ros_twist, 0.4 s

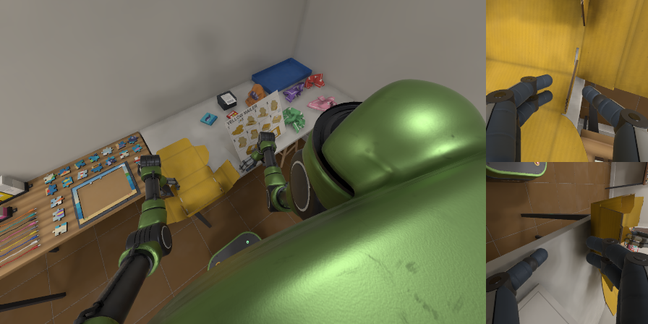R 449 -324 52, 2 79 -62, 2 62 79, 49, tips 0 -34 145, 12 32 146, -12 32 146. L 572 79 73, -17 -27 -95, -2 96 -27, 38, tips 0 28 146, 12 -27 147, -12 -26 147. Base. Camera 88 -41 925, 40 -30 -86, -59 -80 0

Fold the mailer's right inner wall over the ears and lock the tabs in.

right_twist: {linear: {x: 0.000, y: 0.000, z: 0.000}, angular: {x: 0.00, y: 0.00, z: 0.00}}
right_gripper: {position: 0.050}
right_thumb: {thumb_x: 0.000, thumb_y: 0.000, thumb_z: 0.000}
right_index: {index_x: 0.000, index_y: 0.000, index_z: 0.000}
right_middle: {middle_x: 0.000, middle_y: 0.000, middle_z: 0.000}
left_twist: {linear: {x: 0.000, y: 0.000, z: 0.000}, angular: {x: 0.00, y: 0.00, z: 0.00}}
left_gripper: {position: 0.023}
left_thumb: {thumb_x: 0.000, thumb_y: -0.017, thumb_z: 0.000}
left_index: {index_x: 0.000, index_y: 0.017, index_z: 0.000}
left_middle: {middle_x: 0.000, middle_y: 0.020, middle_z: 0.000}
cmd_vel: {linear: {x: 0.000, y: 0.000}, angular: {z: 0.000}}
